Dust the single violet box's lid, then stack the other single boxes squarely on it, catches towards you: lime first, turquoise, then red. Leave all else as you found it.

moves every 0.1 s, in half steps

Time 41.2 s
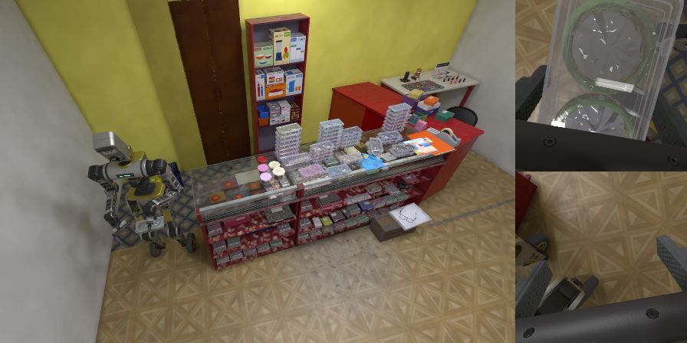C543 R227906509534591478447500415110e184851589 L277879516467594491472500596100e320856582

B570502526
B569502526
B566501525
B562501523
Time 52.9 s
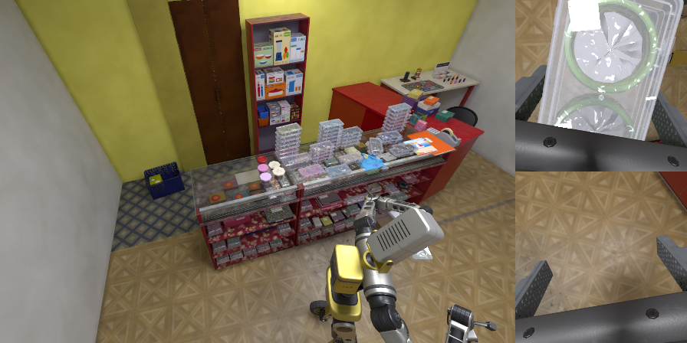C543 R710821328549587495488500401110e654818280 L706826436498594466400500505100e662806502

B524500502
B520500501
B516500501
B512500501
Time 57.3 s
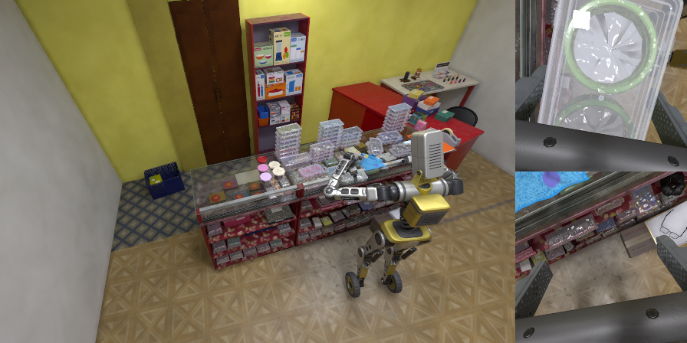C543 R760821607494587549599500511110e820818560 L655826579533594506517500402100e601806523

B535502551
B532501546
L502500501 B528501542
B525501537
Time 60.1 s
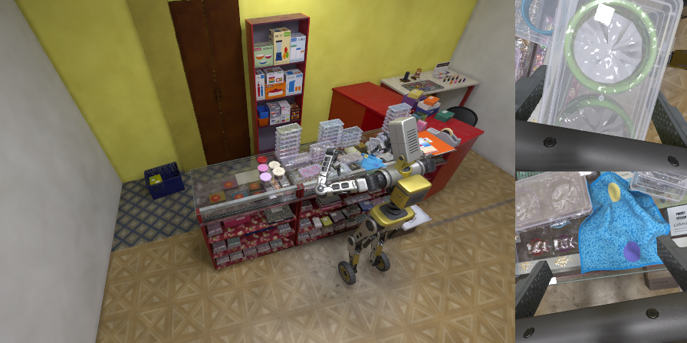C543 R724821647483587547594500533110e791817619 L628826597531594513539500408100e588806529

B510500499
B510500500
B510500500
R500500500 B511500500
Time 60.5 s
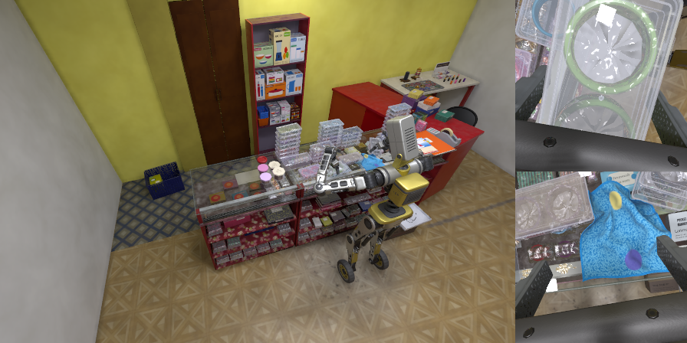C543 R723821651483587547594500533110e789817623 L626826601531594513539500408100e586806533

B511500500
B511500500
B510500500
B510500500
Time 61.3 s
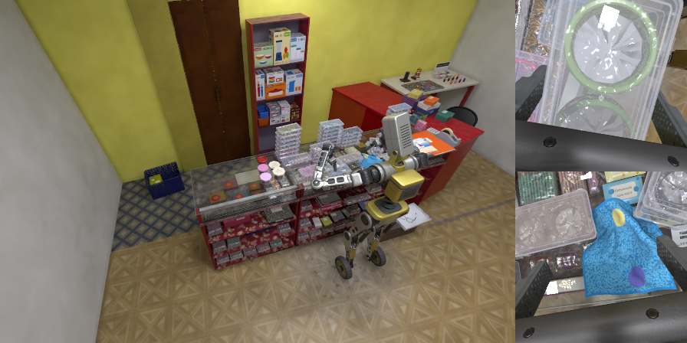C543 R720821660484587547595500533110e786818631 L624826610531594513539500408100e583806542

B508500500
B507500500
B507500500
B506500500
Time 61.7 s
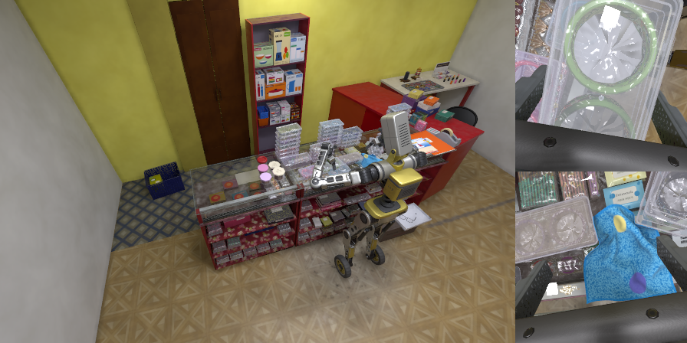C543 R719821663484587547595500533110e785818634 L623826613531594513539500408100e582806545

B505500500
B504500500
B504500500
hold
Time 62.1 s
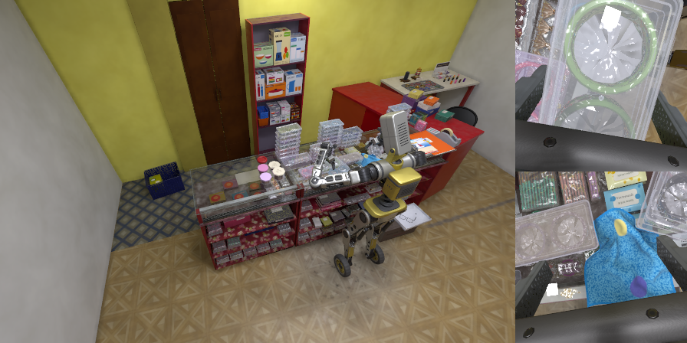C543 R718821665484587547595500533110e785817636 L622826614531594513539500408100e582806547

B502500500
hold
hold
hold
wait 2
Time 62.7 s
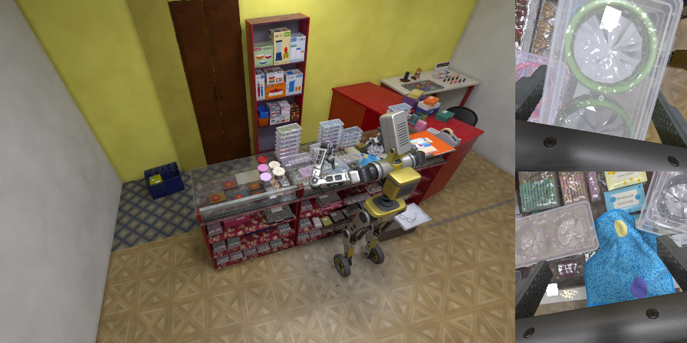C543 R718821665484587547595500533110e785817636 L622826615531594513539500408100e581806547

hold
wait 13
R514544496493500496460e537492486
R528590490485500494460e574482470
R536606488482500495460e579478464
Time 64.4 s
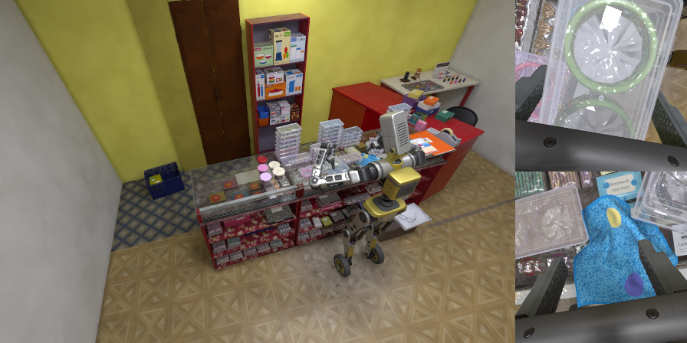C543 R722834664486590541595500533068e792816633 L622826615531594513539500408100e581806547

R534604489482500495500e558490465
R525596491487500495500
R516588495492500498500
R508578498
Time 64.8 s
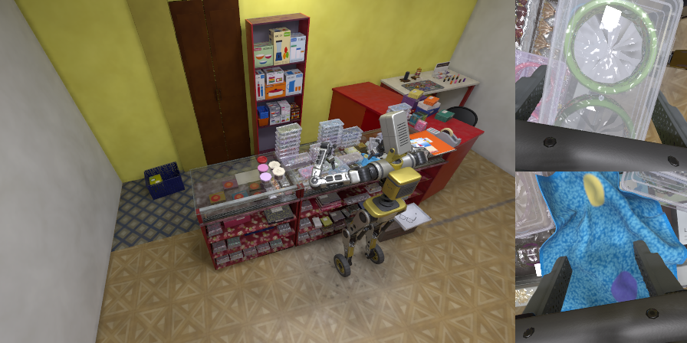C543 R727854662489594533595500532066e801816626 L622826615531594513539500408100e581806547

R504568497498500499500
R501550498
R498534499
R498516499
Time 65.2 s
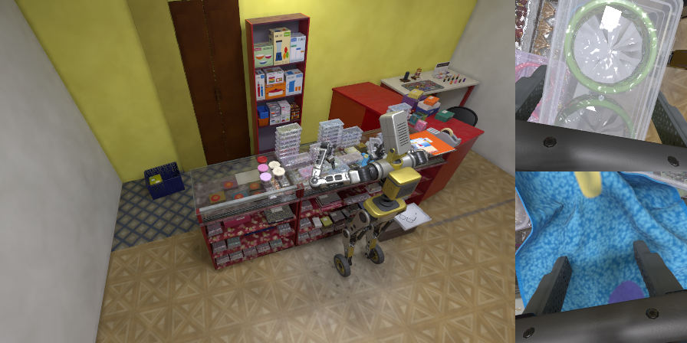C543 R727864662489594533595500532066e802820623 L622826615531594513539500408100e581806547

hold
R500506500500500500490
R501506498498500499490
R501506498498500499490
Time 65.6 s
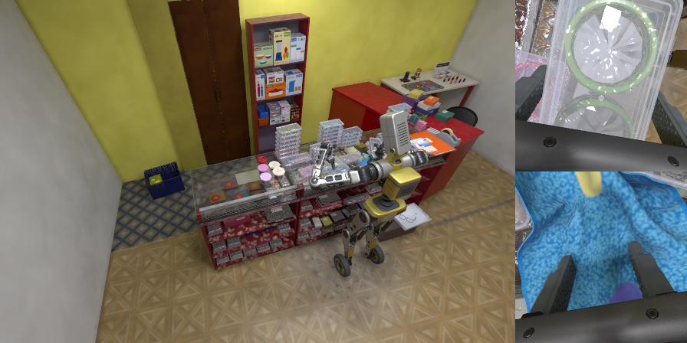C543 R727864662489594533595500532050e802820623 L622826615531594513539500408100e581806547

R501506498498500499490
R500506500500500500490
R500506500500500500490
R503506499498500499490
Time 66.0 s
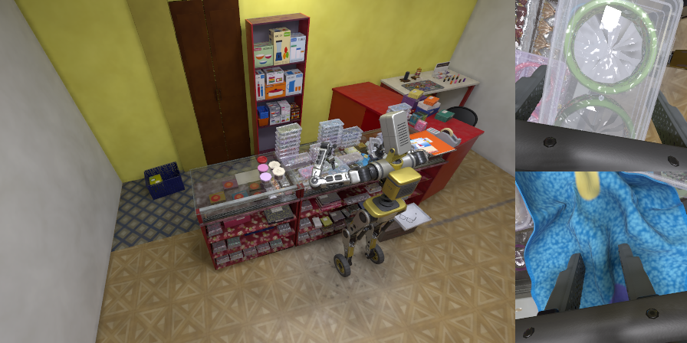C543 R727864662489594533595500533030e802820623 L622826615531594513539500408100e581806547

R503506499498500499490
R501506498498500499490
R501506498498500499490
R501506498498500499490
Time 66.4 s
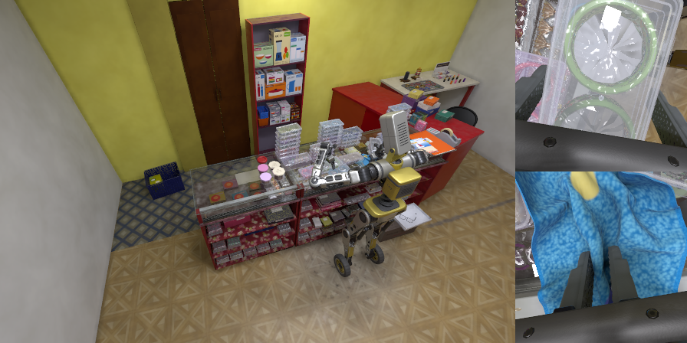C543 R727864662489594533595500533011e802820623 L622826615531594513539500408100e581806547

R500506500500500500491
R500506500500500500495
hold
hold
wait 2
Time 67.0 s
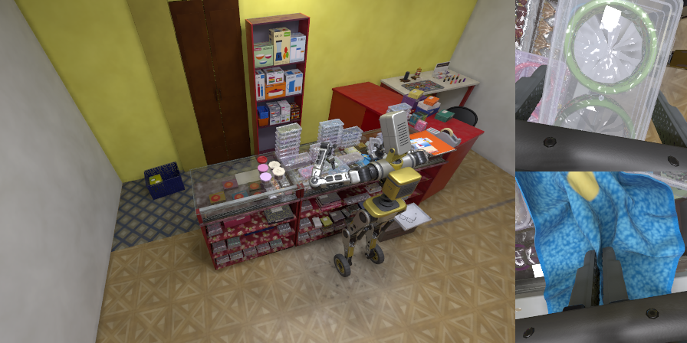C543 R727864662489594533595500533006e802820623 L622826615531594513539500408100e581806547

R501506498498500499490
hold
hold
R501490498
R500470500
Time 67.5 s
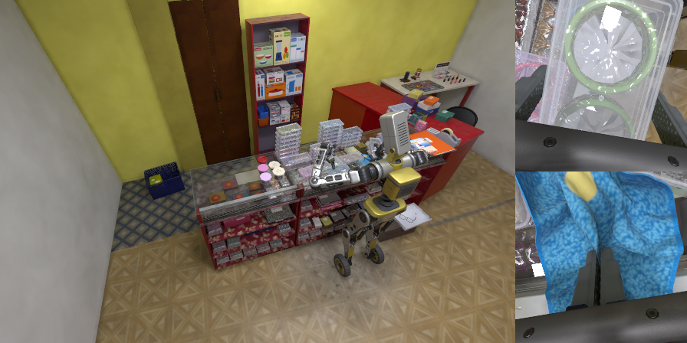C543 R727863662489594533594500533003e802819624 L622826615531594513539500408100e581806547

R501434503
R497408505
R486404522
R471416541
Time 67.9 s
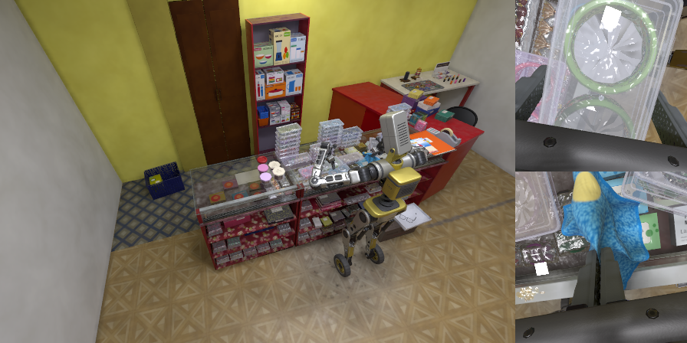C543 R726848663489594533594500533003e799815629 L622825615531594513539500408100e581806547

R456436563
R449454577500498500500
R446464582
R449468577502498501500
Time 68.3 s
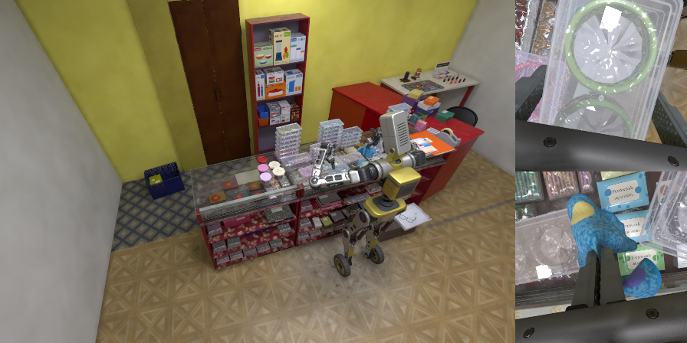C543 R715834679489594532594500533003e784812640 L622826615531594513539500408100e581806547

R467480548
R489494517
R501502503
hold
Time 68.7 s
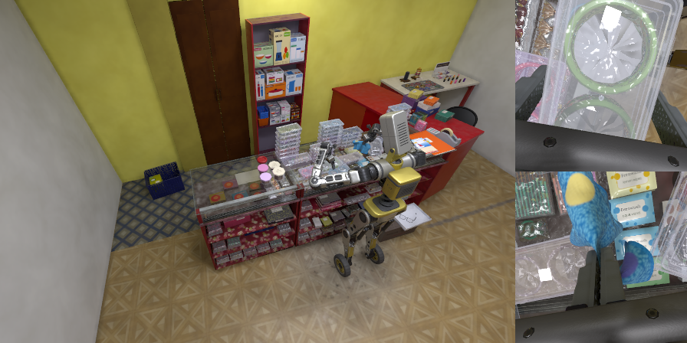C543 R711832686488594532594500534003e778810643 L622826615531594513539500408100e581806547

hold
hold
hold
hold
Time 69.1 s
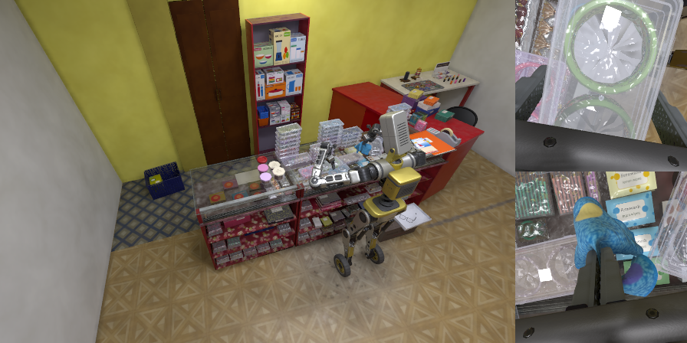C543 R711832686488594532594500534003e778810643 L622826615531594513539500408100e581806547

hold
R484534505
R468568508
R463582509
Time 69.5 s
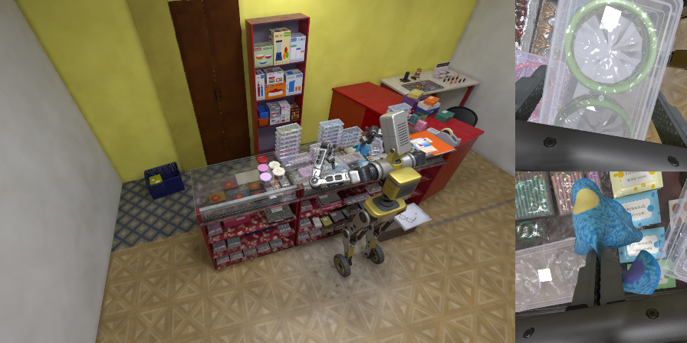C543 R708839687489594532594500534003e776813642 L622826615531594513539500408100e581806547

R467578510500500500500
R479560505
R488540500
R482524495
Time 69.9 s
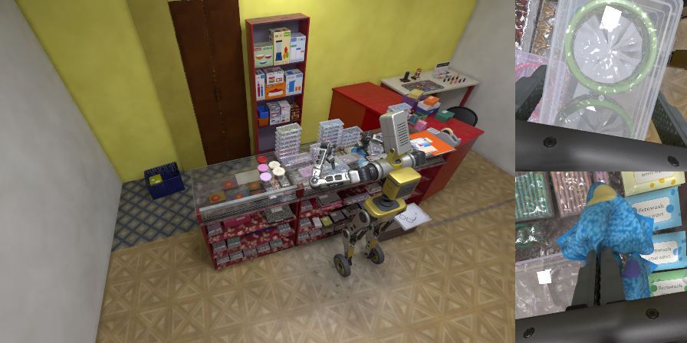C543 R703852688489594532594500534003e773818641 L622826615531594513539500408100e581806547

R468516487
R452508483
R442506477
R436506476
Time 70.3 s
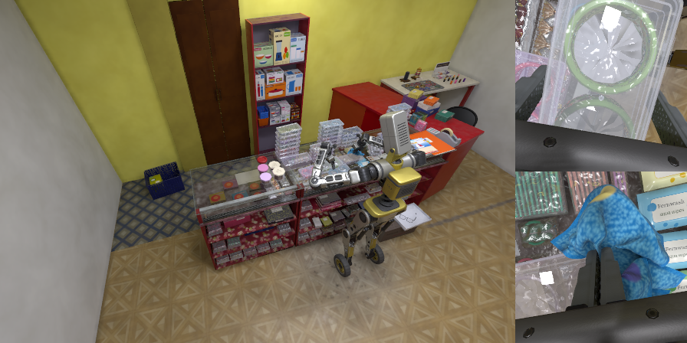C543 R693854685489594533594500534003e765819641 L622826615531594513539500408100e581806547

R436506476
R436506476
R436506476
R436506476
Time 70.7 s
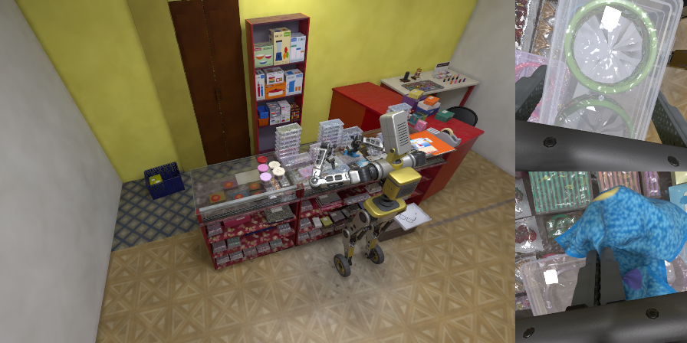C543 R679854680489594533594500534003e753819642 L622826615531594513539500408100e581806547

R437506477
R437506477
R439506474
R449506468
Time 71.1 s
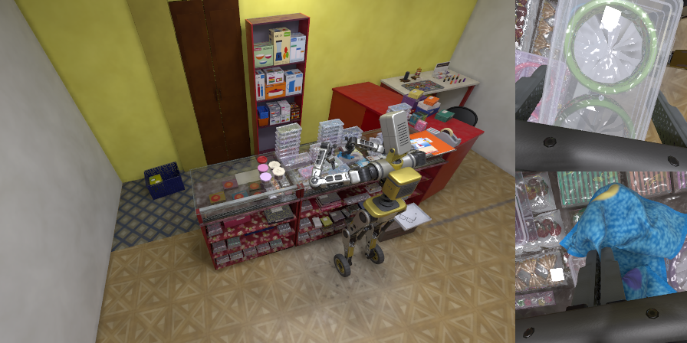C543 R666854675489594533594500534003e741817640 L622826615531594513539500408100e581806547

R465506460
R492506448e502500501
R516506442e526496510
R537506454e542494514
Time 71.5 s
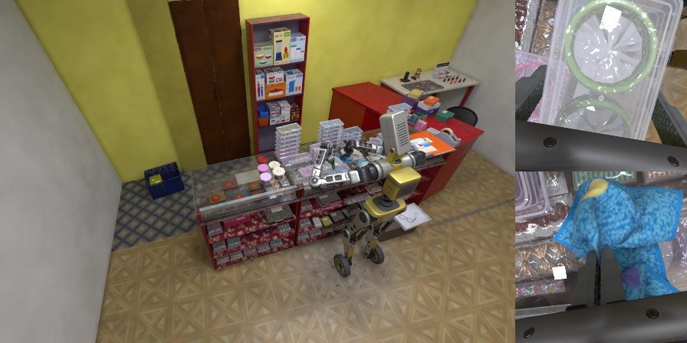C543 R663854664488594533594500534003e740817641 L622826615531594513539500408100e581806547

R547506469e547500510
R557506492
R564506512
R568506521
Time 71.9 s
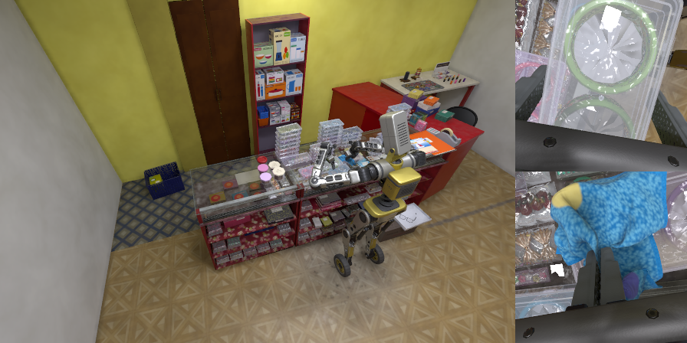C543 R674854662488594533594500534003e751817642 L622826615531594513539500408100e581806547

R569506524
R568506526
R567506523
R567506523
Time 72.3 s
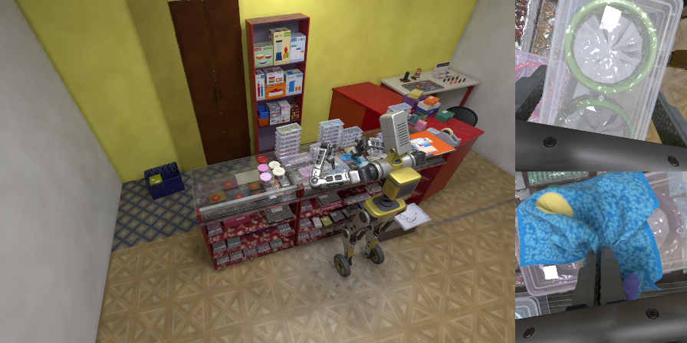C543 R688854667488594533594500534003e765817642 L622826615531594513539500408100e581806547

R569506524
R567506523
R566506525
R562506529
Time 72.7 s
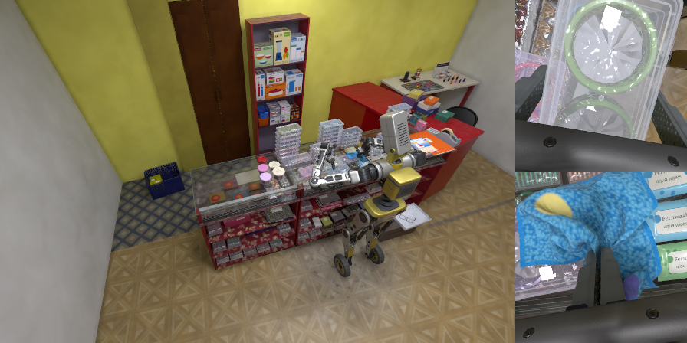C543 R701854672488594533594500534003e778815641 L622826615531594513539500408100e581806547

R550506534
R521506548
R495506559
R483502561
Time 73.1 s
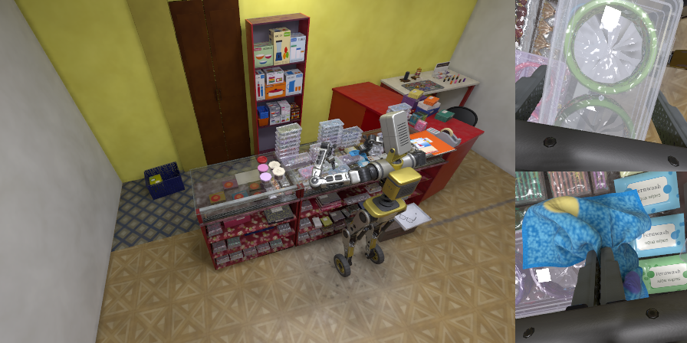C543 R706854682488594532594500534003e780813641 L622826614531594513539500408100e581806547

R484490555
R494460528
R507428499
R532426467
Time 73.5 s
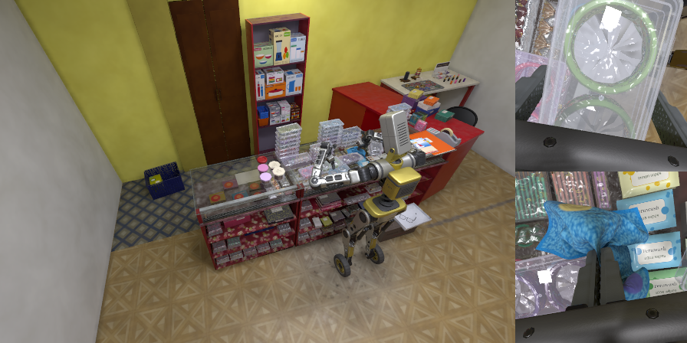C543 R705846688489594532594500534003e776809644 L622826615531594513539500408100e581806547

R551440444
R563452430
R569460424498502499500
R570462422
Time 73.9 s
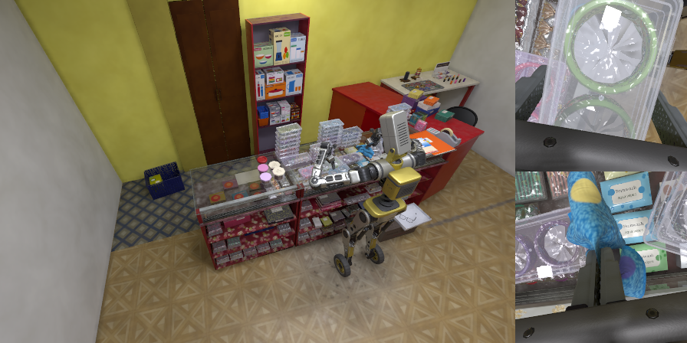C543 R717834674489594533594500533003e790805639 L622826615531594513539500408100e581806547

R564466428
R541478454
hold
hold
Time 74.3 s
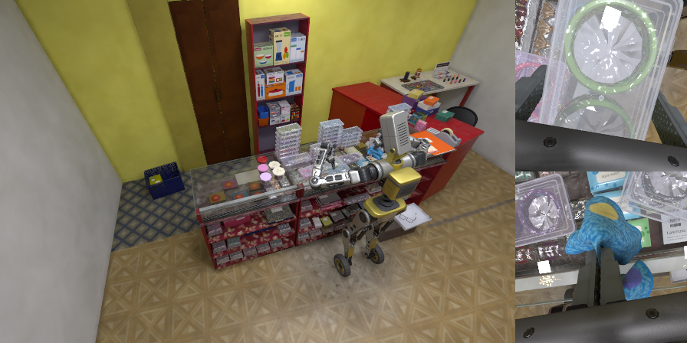C543 R726829664489594532594500533003e799802635 L622826615531594513539500408100e581806547

hold
hold
hold
hold
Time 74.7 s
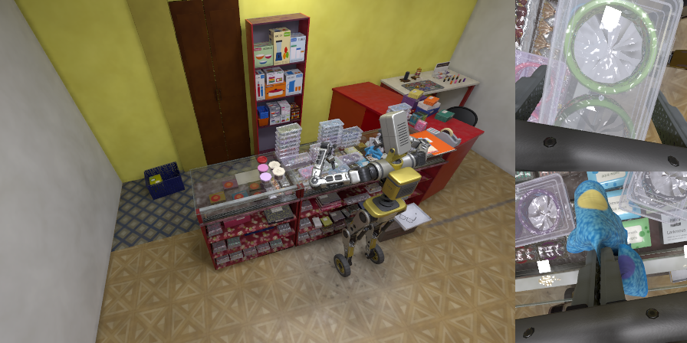C543 R726829664489594532594500533003e799802635 L622826615531594513539500408100e581806547

hold
hold
hold
hold
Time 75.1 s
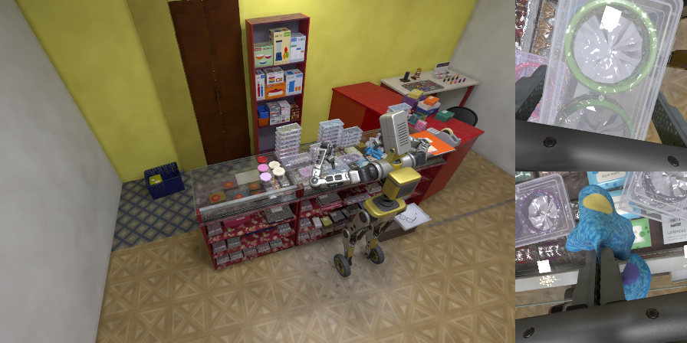C543 R726829664489594532594500533003e799802635 L622826615531594513539500408100e581806547

hold
hold
hold
hold
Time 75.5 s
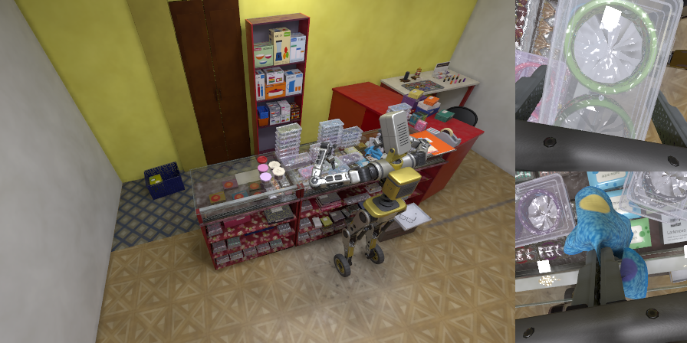C543 R726829664489594532594500533003e799802635 L622826615531594513539500408100e581806547

hold
hold
hold
hold
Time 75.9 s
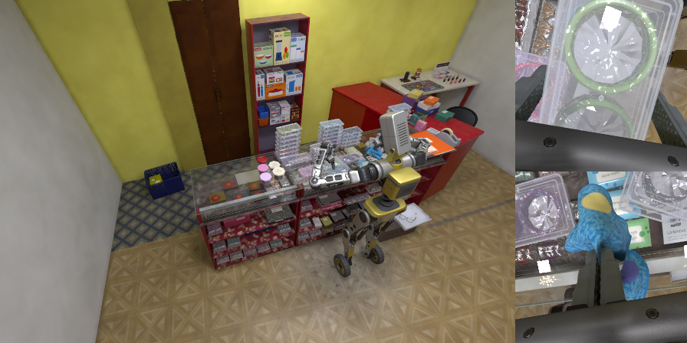C543 R726829664489594532594500533003e799802635 L622826615531594513539500408100e581806547

hold
hold
hold
hold
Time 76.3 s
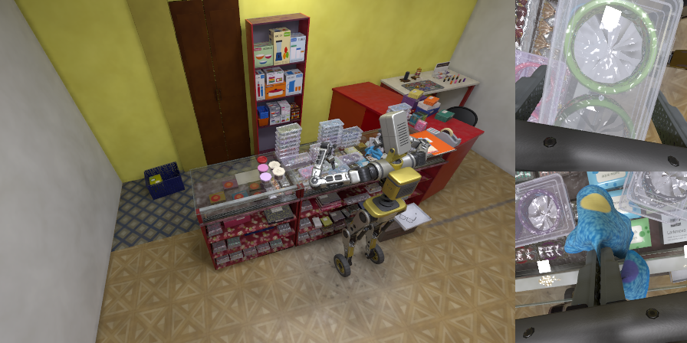C543 R726829664489594532594500533003e799802635 L622826615531594513539500408100e581806547

hold
hold
hold
hold
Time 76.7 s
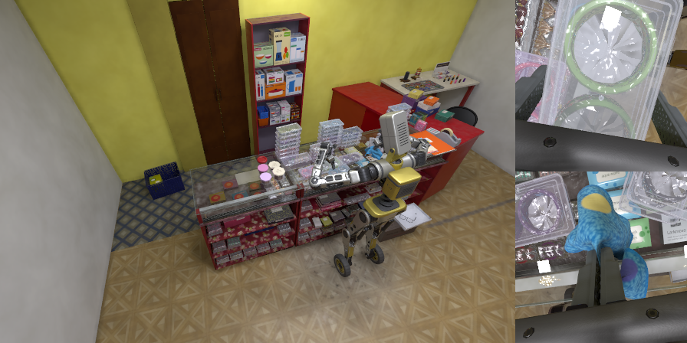C543 R726829664489594532594500533003e799802635 L622826615531594513539500408100e581806547

hold
hold
hold
hold
